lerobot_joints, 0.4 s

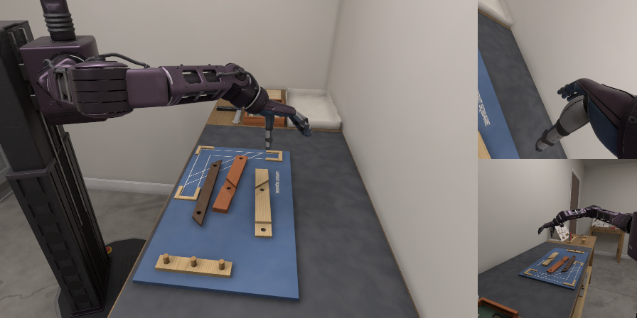R joints 120 65 -125 101 55 -46 44, 584 -344 1068, 25 -24 -94, 97 10 24, 81, tips 13 -10 103, 18 89 104, 3 90 105, -11 90 102, -24 88 86. Torso joints 678. Base. Camera 313 -948 1406, 20 83 -52, 97 -23 1
{"j1.pos": 120.2, "j2.pos": 65.0, "j3.pos": -124.7, "j4.pos": 100.8, "j5.pos": 55.2, "j6.pos": -46.2, "j7.pos": 43.7, "grip.pos": 100, "thumb_x.pos": 12.6, "thumb_y.pos": -10.4, "thumb_z.pos": 103.3, "index_x.pos": 17.7, "index_y.pos": 89.0, "index_z.pos": 104.3, "middle_x.pos": 3.3, "middle_y.pos": 89.7, "middle_z.pos": 105.3, "ring_x.pos": -10.5, "ring_y.pos": 90.0, "ring_z.pos": 102.1, "little_x.pos": -23.7, "little_y.pos": 87.9, "little_z.pos": 85.7, "t1.pos": 678.2, "forward.pos": 0.0, "left.pos": 0.0, "turn_left.pos": 0.0}

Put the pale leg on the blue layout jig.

{"j1.pos": 119.1, "j2.pos": 65.9, "j3.pos": -124.4, "j4.pos": 99.9, "j5.pos": 67.8, "j6.pos": -56.4, "j7.pos": 56.7, "grip.pos": 100, "thumb_x.pos": 12.5, "thumb_y.pos": -10.3, "thumb_z.pos": 103.3, "index_x.pos": 17.8, "index_y.pos": 89.0, "index_z.pos": 104.3, "middle_x.pos": 3.3, "middle_y.pos": 89.6, "middle_z.pos": 105.3, "ring_x.pos": -10.6, "ring_y.pos": 89.9, "ring_z.pos": 102.2, "little_x.pos": -23.7, "little_y.pos": 87.8, "little_z.pos": 85.8, "t1.pos": 678.1, "forward.pos": 0.3, "left.pos": 0.1, "turn_left.pos": 0.0}
